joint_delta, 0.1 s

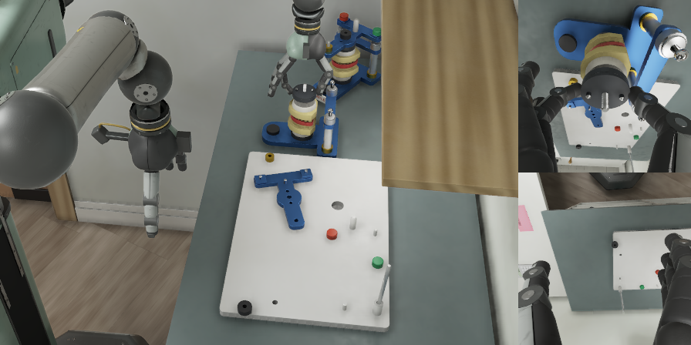R joints 132 37 -105 139 -72 30 103, 351 -133 379, 0 0 -100, 0 100 0, 126, tips 0 -75 145, 23 74 147, 0 74 147, -23 74 147. L joints 99 55 -124 70 -62 25 -71, 569 456 157, 0 -21 -98, 100 1 0, 51, tips 0 36 145, 23 -78 145, 0 -33 146, -23 -78 145. Torso joints 895. Base. Camera 585 -939 1223, -6 72 -70, 100 9 0

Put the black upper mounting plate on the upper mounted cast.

L500491495493498508480485t500482496i500500500m500525493r500500500 B500500500
